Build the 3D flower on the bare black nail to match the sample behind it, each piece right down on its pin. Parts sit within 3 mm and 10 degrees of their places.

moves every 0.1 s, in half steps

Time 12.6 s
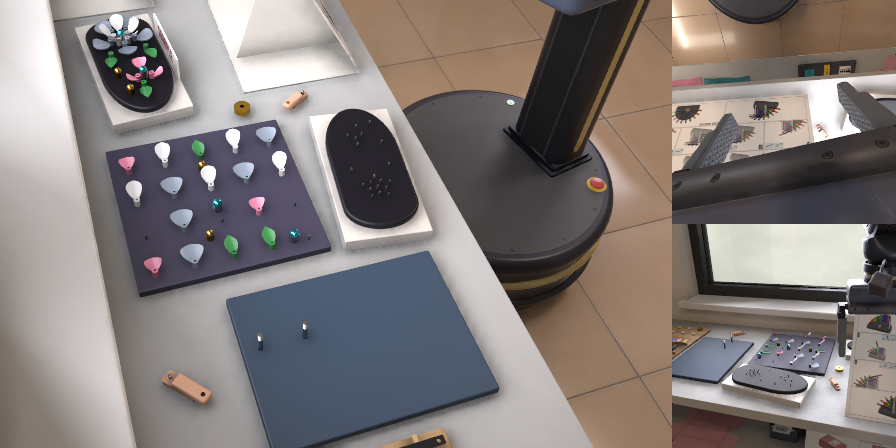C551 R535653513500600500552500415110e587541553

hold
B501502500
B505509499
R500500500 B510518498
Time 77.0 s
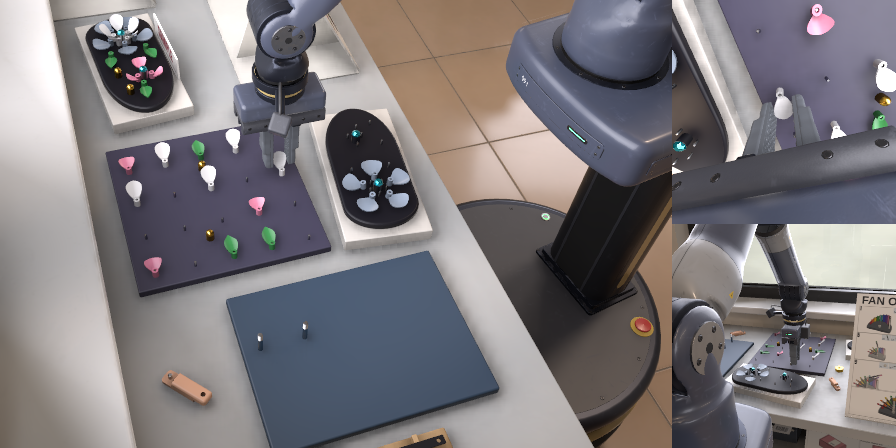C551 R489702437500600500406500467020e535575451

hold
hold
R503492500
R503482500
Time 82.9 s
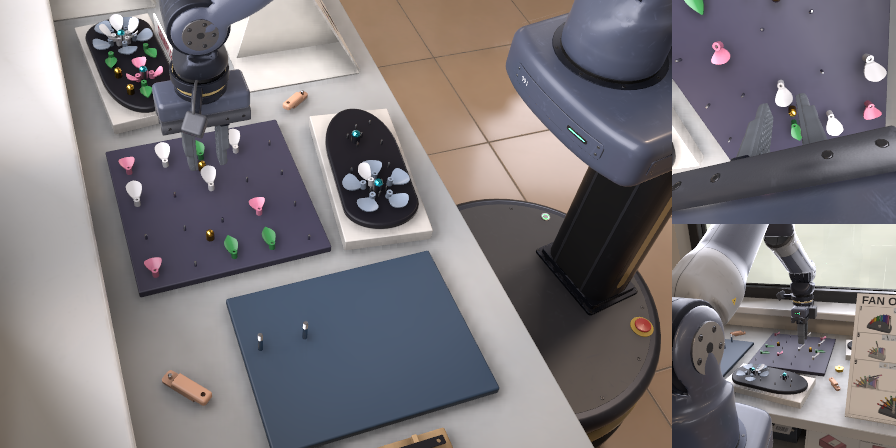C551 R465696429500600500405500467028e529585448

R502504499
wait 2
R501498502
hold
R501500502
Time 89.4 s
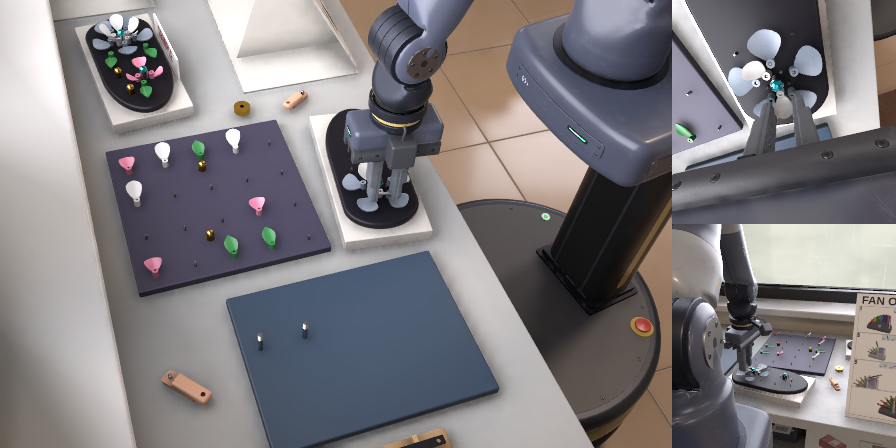C551 R524696418500600493597502523020e554561440

hold
hold
hold
R500496500
R500492500
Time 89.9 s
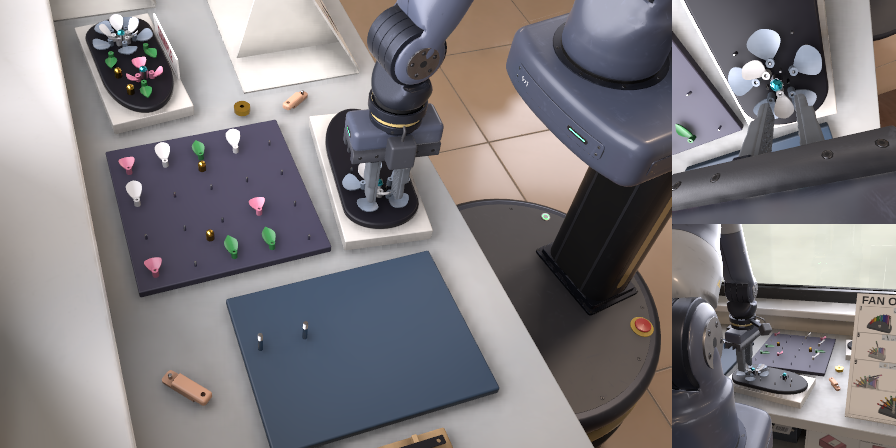C551 R524696417500600494598501522025e554561440

R500484503
R500478503500502500500
R493482504499510498500
R484490506499524498503
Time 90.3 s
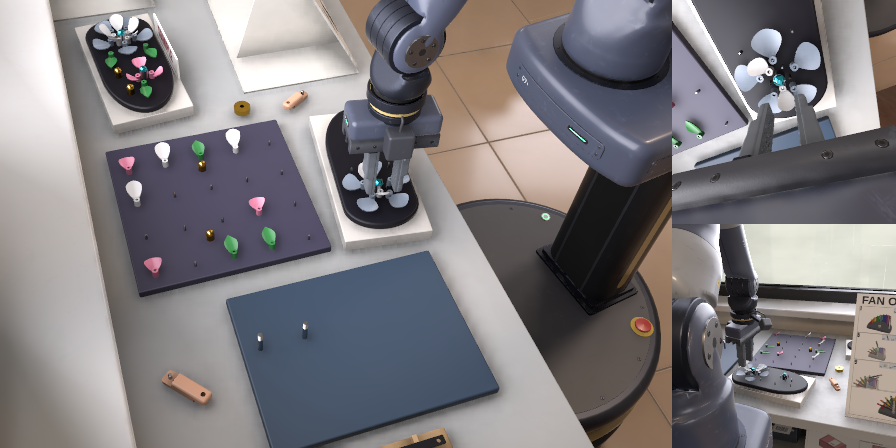C551 R523693418500600493599501516026e555559441

R465494512500548497500
R449498518502570496500
R427500523503590495500
R413500528503602495500
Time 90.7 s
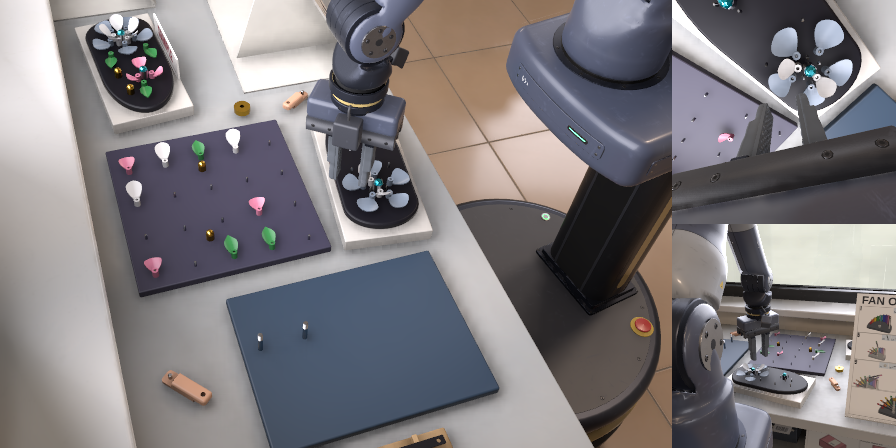C551 R510692422501600495592497460028e551562444

R401500530502610496500
R397500531503610497500
R397500534503610497500
R396500532503612497500
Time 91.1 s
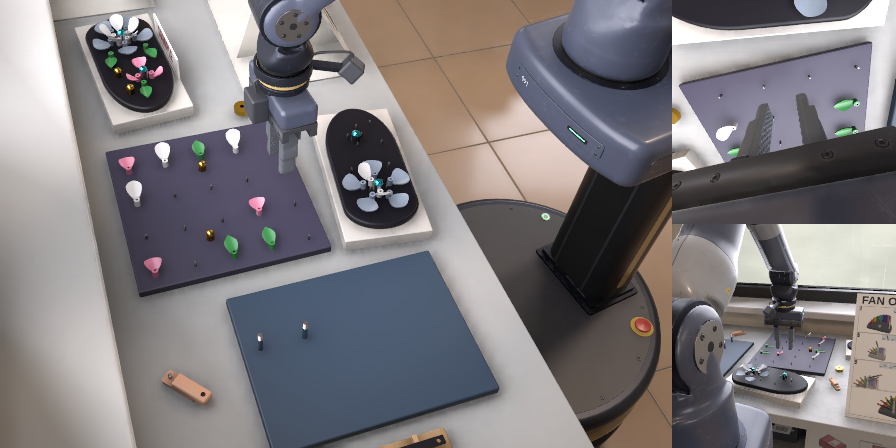C551 R487692428500600496532497405028e541569448

R396500532503610497500
R397500531503610497500
R398500532502612499500
R403500531503610500500
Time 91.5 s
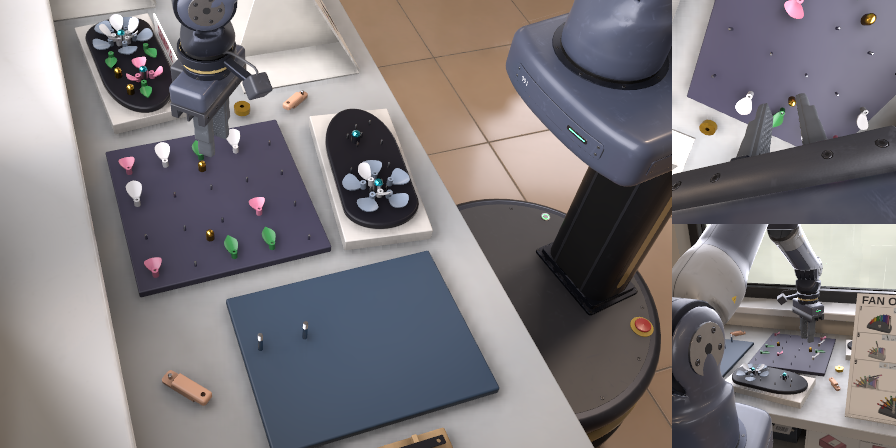C551 R465692435500600498451499413028e530581452

R410500527503606500500
R425500523501596502500
R446500517501576502500
R467500510501550502500
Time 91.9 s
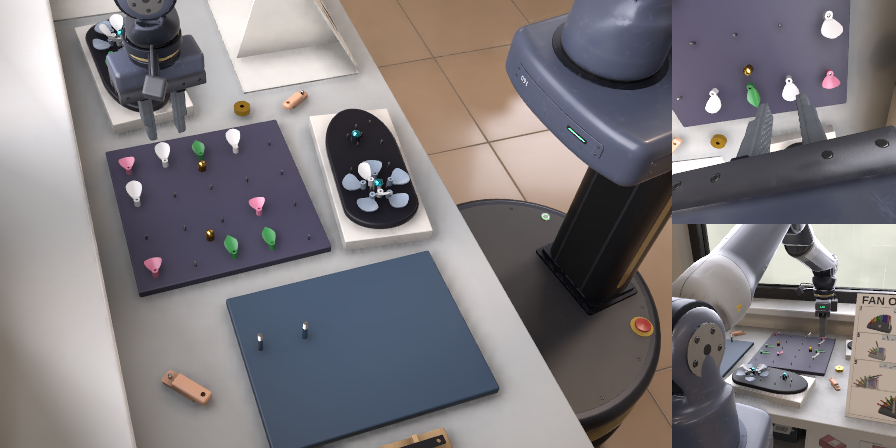C551 R450692439500600500409500459028e523593454

R483510504501526502500
R494518502501512502500
R498518501
R501514502498500501500
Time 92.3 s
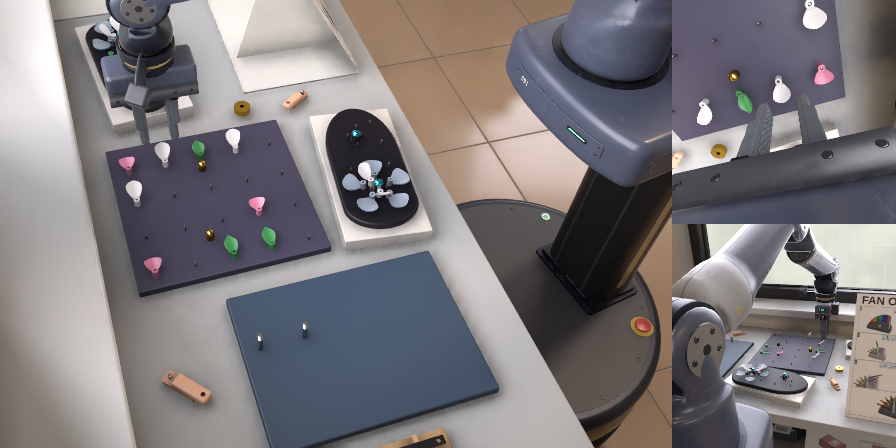C551 R448696440500600500405500468028e521597454

hold
hold
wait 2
R502500499
R502502499
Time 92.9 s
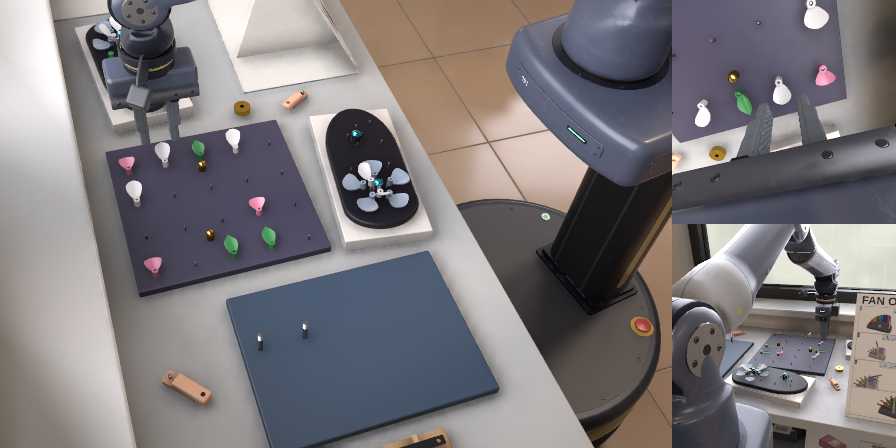C551 R448697440500600500405500467028e521598454

R503508500500498500500
R501514502
R501516502
R501516502
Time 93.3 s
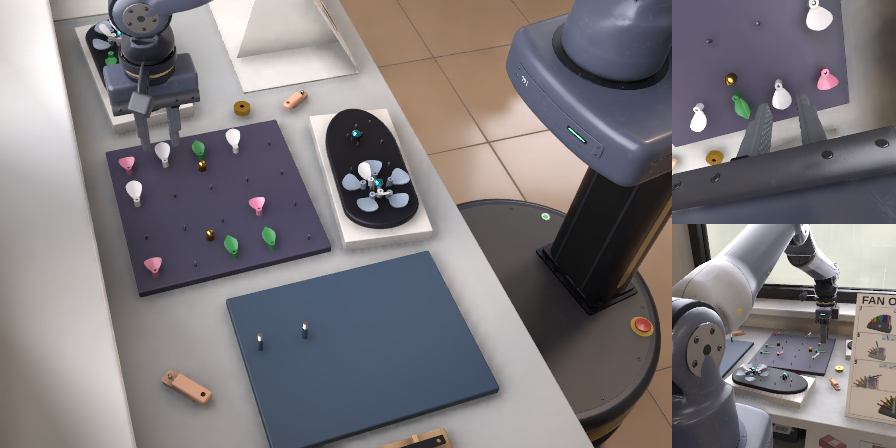C551 R448699440500600500406500467028e520600454

R503512500
R503504500500500500472
hold
R500498500
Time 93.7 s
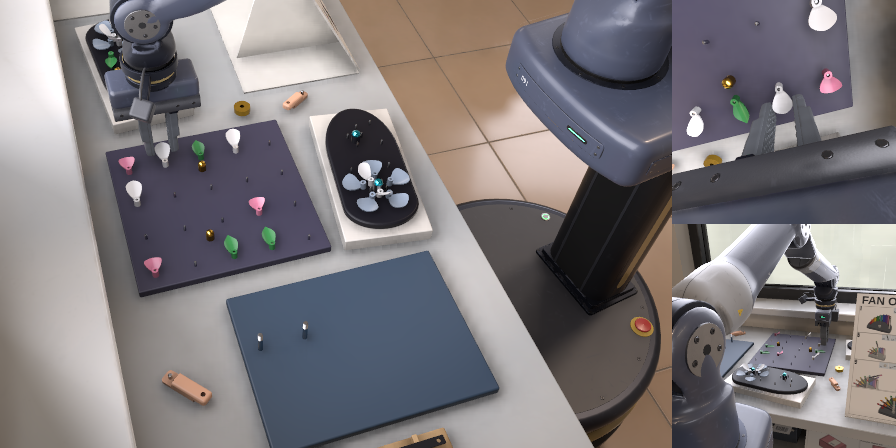C551 R448701440500600500406500467020e520601454

hold
hold
R501492502
R501484502
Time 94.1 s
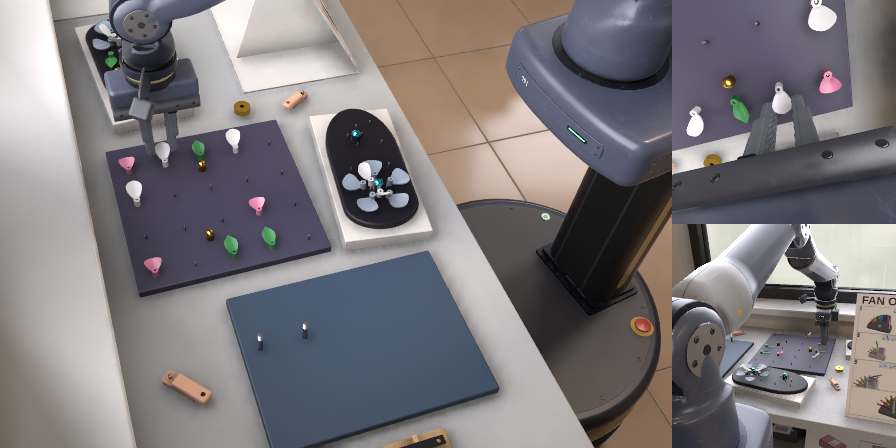C551 R448701440500600500406500466019e520600454

R503466500
R504450499500496500500
R519448494500486500500
R537458491500474500500
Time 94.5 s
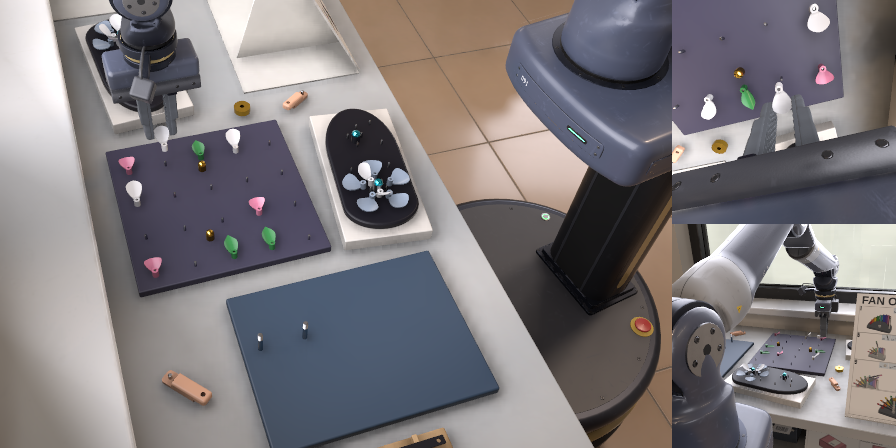C551 R450692439500600500407500462019e523594454

R562472483501456502500
R584486475500438503500
R603496469498426501500
R613498469500418500500
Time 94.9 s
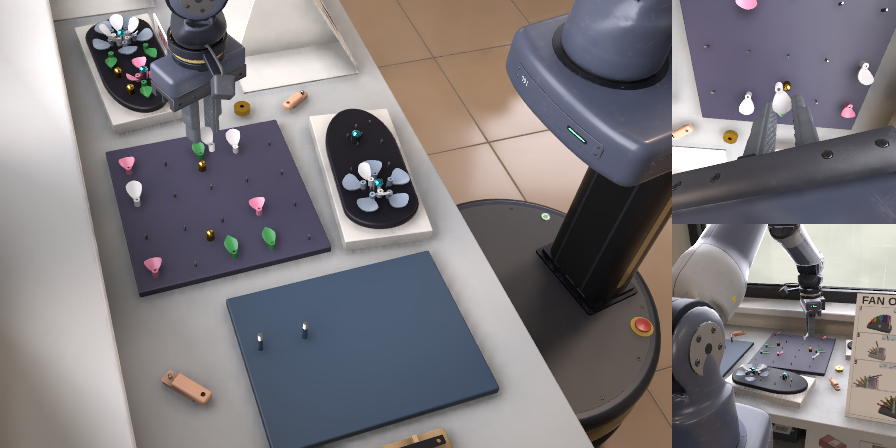C551 R467689434498600499432498426019e532578452

R614498467501416502500
R614498467501416502500
R617498467501414502500
R616496469501416502500
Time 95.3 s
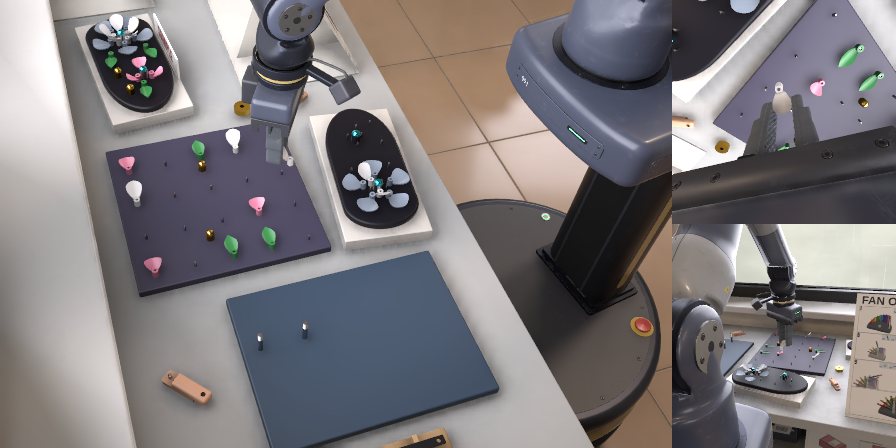C551 R492689427496600499490498401019e544566447

R609496470501422502500
R598498473501428502500
R575500480501444502500
R552500487500460500500
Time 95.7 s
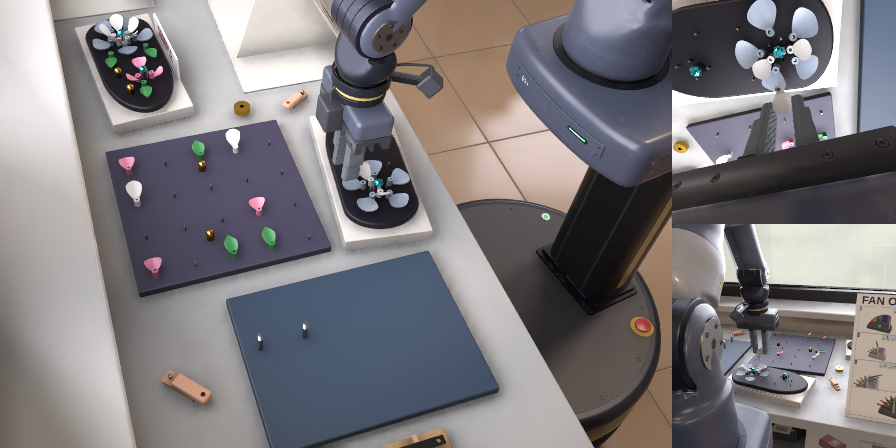C551 R512689421495600498541500409019e554559444

R530504492502478499500
R511508498502492499500
R503508500
R500506500
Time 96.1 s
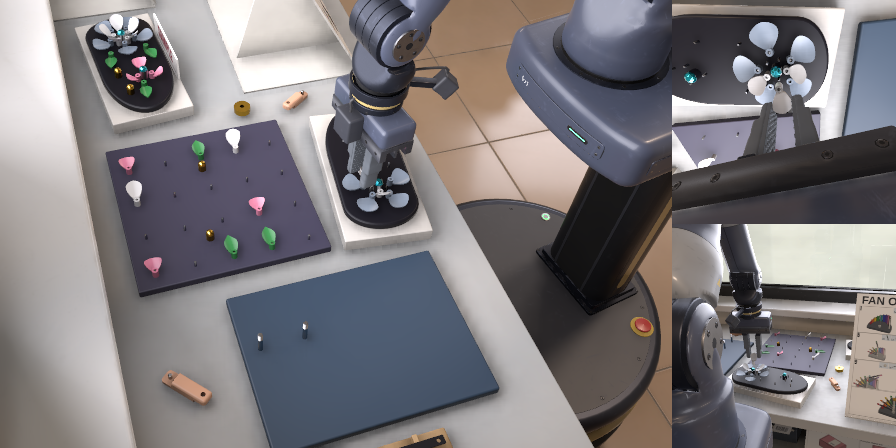C551 R516690420496600499551501414019e555559442

hold
hold
hold
R501502502
R501504502500498500500
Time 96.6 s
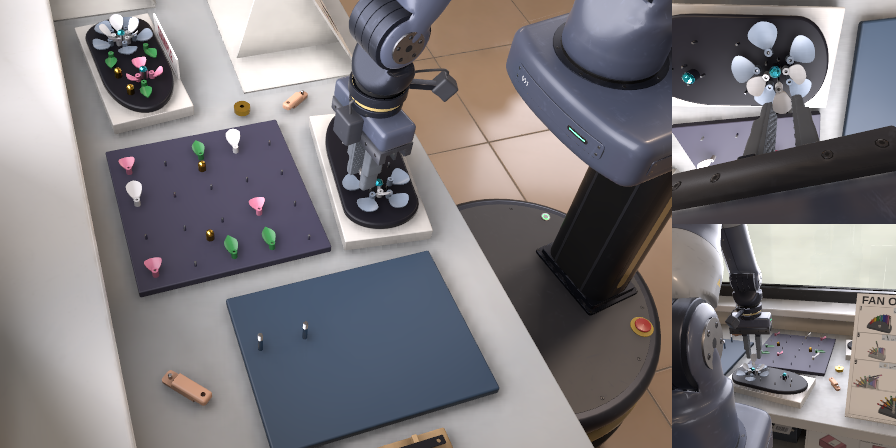C551 R516691420496600498550501414019e555560442

R500510503
R500514503
R501514502
R500510500
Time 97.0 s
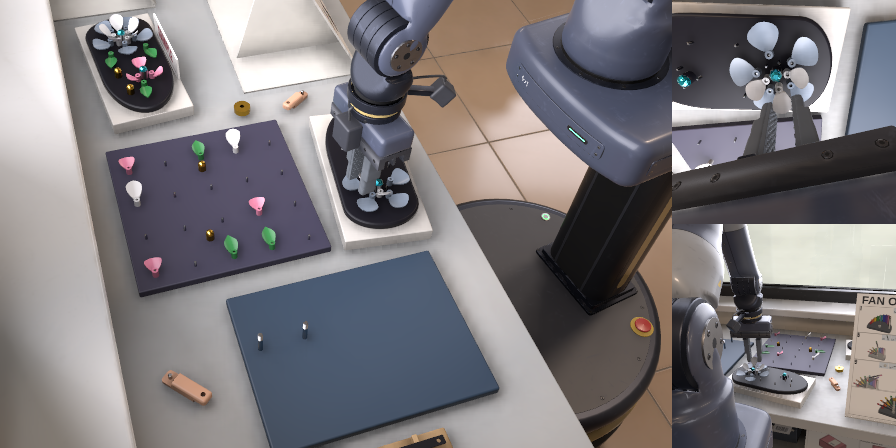C551 R516694420496600499551501414019e553561441

R501508502
R501506502
R501506502
hold
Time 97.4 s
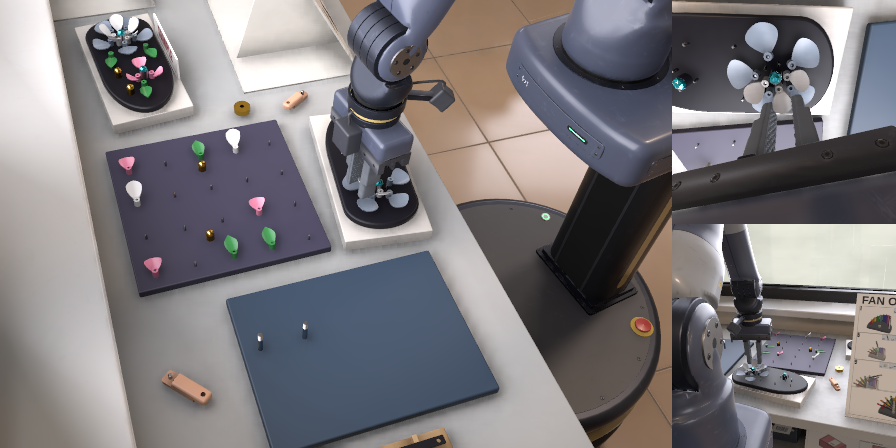C551 R516695420496600499551501414019e552562440

hold
hold
R501500502498500501500
R501502502
R500504500500500503500
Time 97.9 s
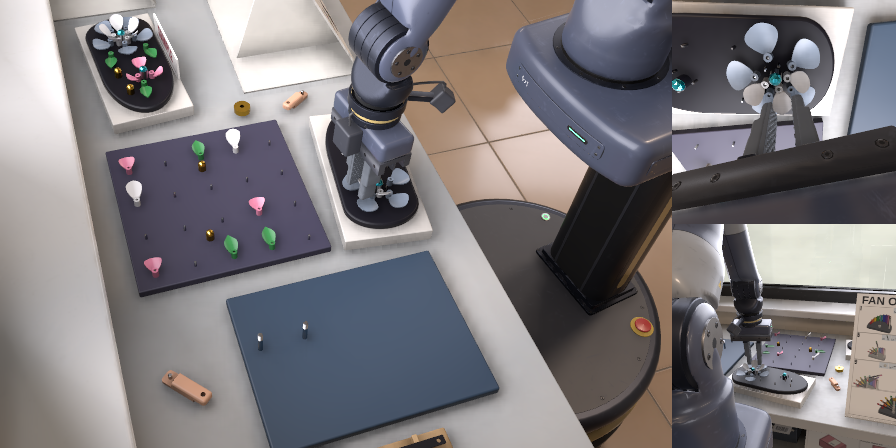C551 R516696420496600498551500414019e552562440

R500504500500500503500
hold
R501500502498500501510
R501500502500500500506
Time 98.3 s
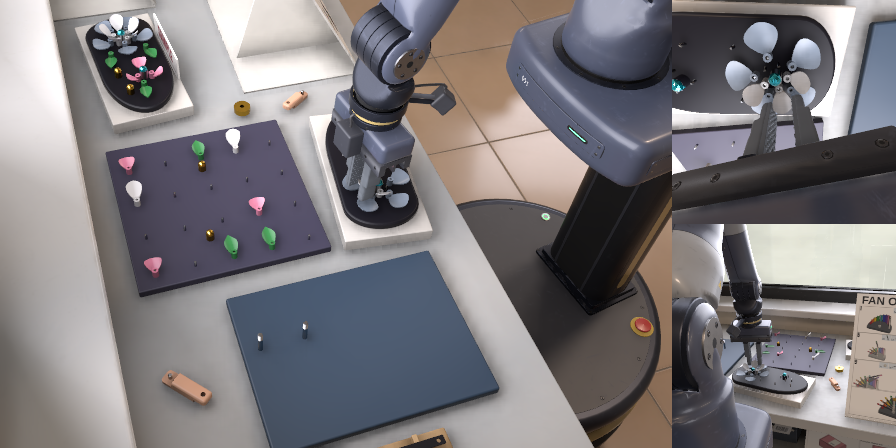C551 R516696420494600498551501414019e552562440

hold
hold
hold
R501496502
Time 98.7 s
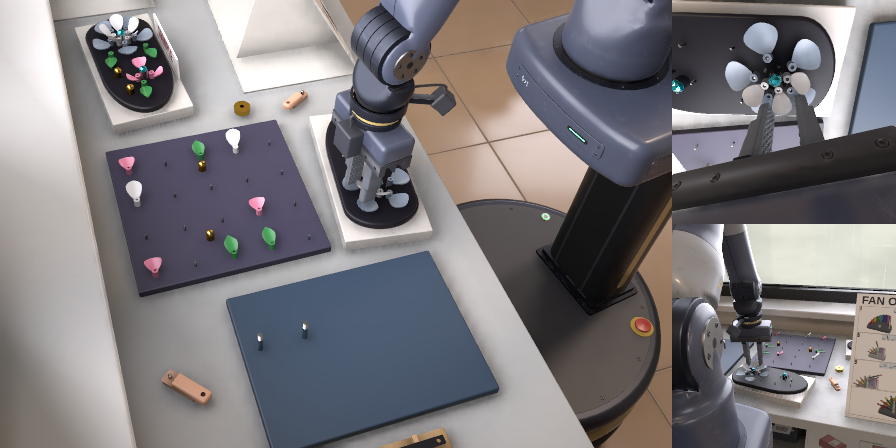C551 R516696420494600498551501414025e552563440

R501492502
R500484500
R498480501
R491484502500494500500
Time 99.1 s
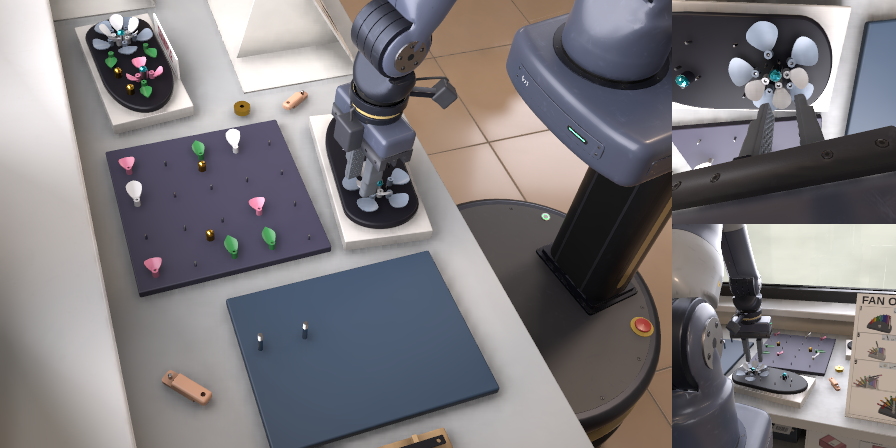C551 R516693420494600498552501414025e553561441

R477488501500488500503
R454494502500476500500
R435498504502464499500
R413500504504454499500
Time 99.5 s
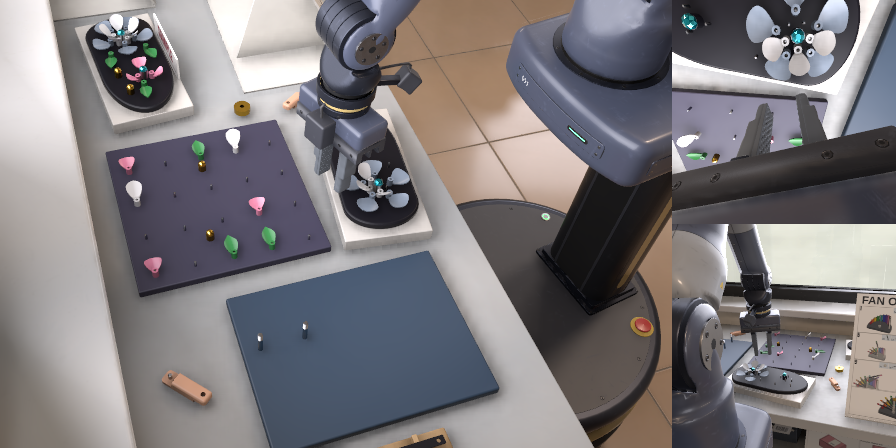C551 R505692420496600498569502427028e550563442

R398500504503446500500
R388502505503442500500
R385500504504440499500
R386500503504440499500
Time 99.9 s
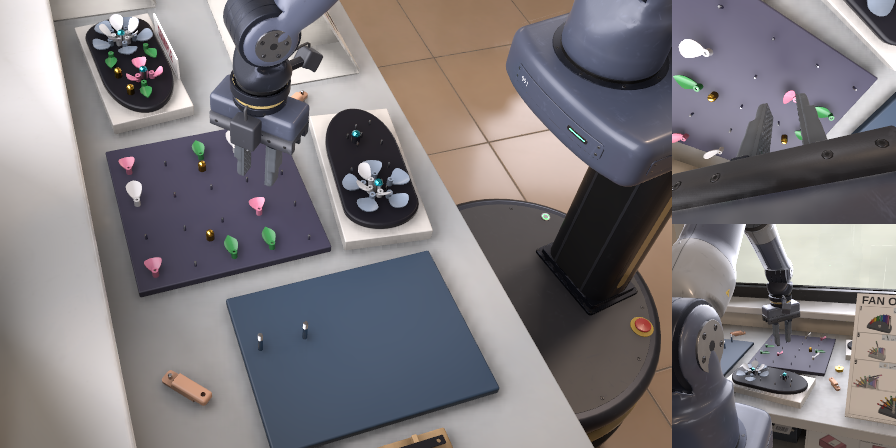C551 R480692420497600499593502464028e539573444

R389500503502440499500
R388500505502440499500
R389500503500442500500
R398500504501446502500
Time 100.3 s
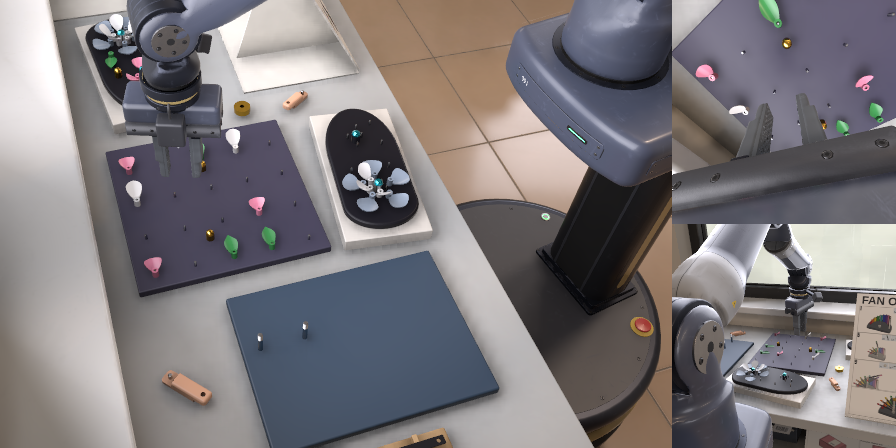C551 R455692421500600499600501508028e527590445

R410498503501452502500
R432498501500464500500
R453502501500476500500
R476510500500486503500
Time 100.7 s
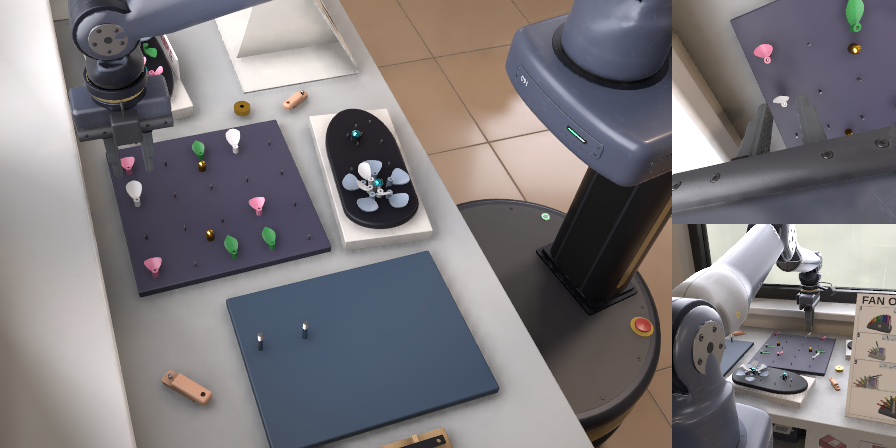C551 R442693421500600500595500532028e520608445

R490518501
R498516501
R501512502500500500500
hold
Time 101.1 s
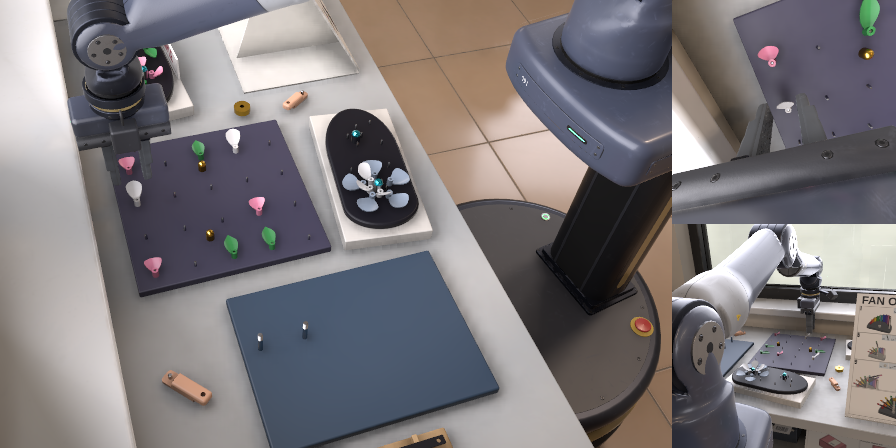C551 R442696421500600500594500533028e519612445

hold
hold
hold
R500500500
R500502500
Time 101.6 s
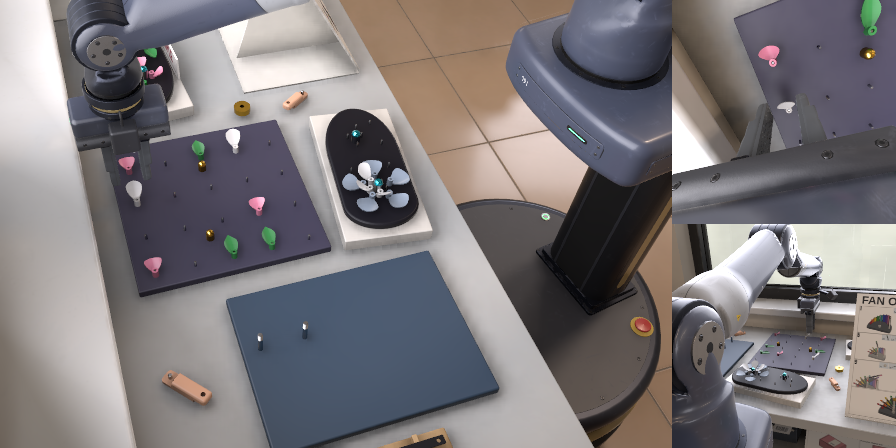C551 R441697421500600500594500533028e519613445

R503510500
R503514500
R501516502
R501514502
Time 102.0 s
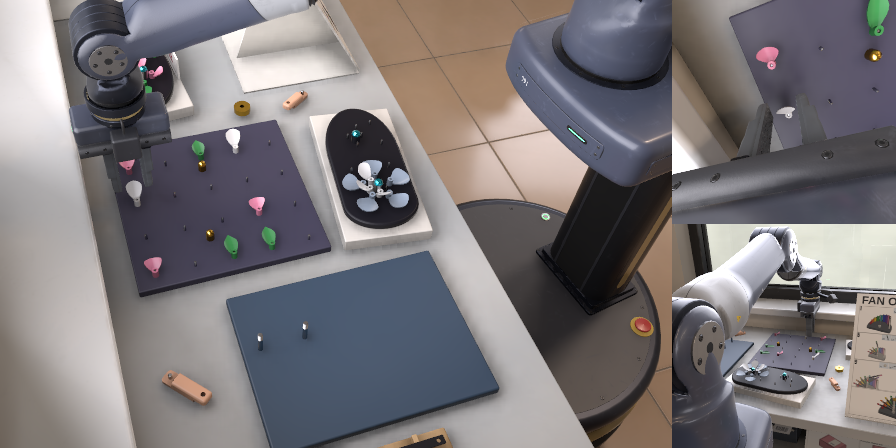C551 R441700421500600500594500533028e518615445

R501510502
R501506502500500500472
hold
hold
hold
